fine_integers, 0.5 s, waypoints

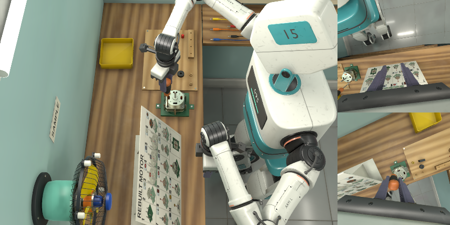R 425 -194 223, 0 0 -100, -65 -76 0, 31. L 339 177 283, 0 0 -100, 16 99 0, 51. Base. Camera 526 628 1578, -6 -46 -89, -99 14 -1
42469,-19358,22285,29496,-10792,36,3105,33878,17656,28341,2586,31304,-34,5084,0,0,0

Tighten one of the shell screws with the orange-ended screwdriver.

42129,-19538,22175,21297,-23036,33,2186,33891,17659,28315,2589,31305,-32,5084,-12,1,0
